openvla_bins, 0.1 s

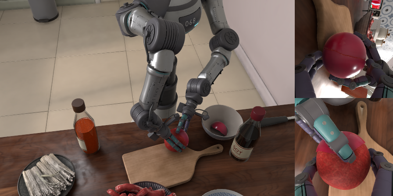R 89 133 869, 58 49 65, 37 56 -74, 70, tips 0 -41 97, 8 40 98, -8 40 98. L 103 115 879, -41 88 -24, -20 -35 -91, 64, tips 0 39 96, 8 -36 97, -8 -35 97. Camera 783, -1 -68 -74

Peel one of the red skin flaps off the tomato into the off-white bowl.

128 128 128 128 128 128 168 128 128 128 128 128 128 128 128 128 128 128 128 128 128 128 144 128 127 128 128 129 128 128 128 128
